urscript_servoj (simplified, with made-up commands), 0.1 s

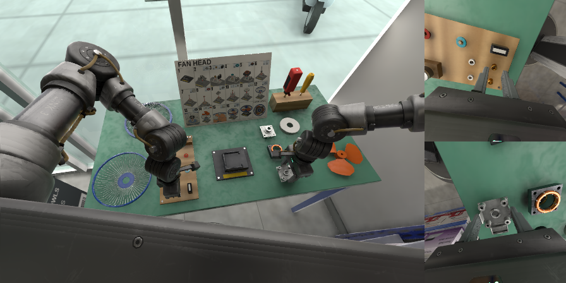R joints 86 35 -124 114 -57 -17 60, 415 -260 51, 0 0 -100, 97 26 0, 63. L joints 83 14 -128 131 -62 -30 127, 300 160 53, 0 0 -100, -96 -26 0, 28. Torso joints 814. Camera 119 7 696, 53 6 -85, 11 -99 0
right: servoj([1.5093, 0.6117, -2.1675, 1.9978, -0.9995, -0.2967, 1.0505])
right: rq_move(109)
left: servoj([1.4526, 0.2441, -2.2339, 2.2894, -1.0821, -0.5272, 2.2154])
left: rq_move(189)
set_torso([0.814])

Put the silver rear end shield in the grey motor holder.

right: servoj([1.5649, 0.6085, -2.1730, 2.0382, -1.0199, -0.2640, 1.0920])
right: rq_move(132)
left: servoj([1.4512, 0.2447, -2.2339, 2.2865, -1.0811, -0.5269, 2.2122])
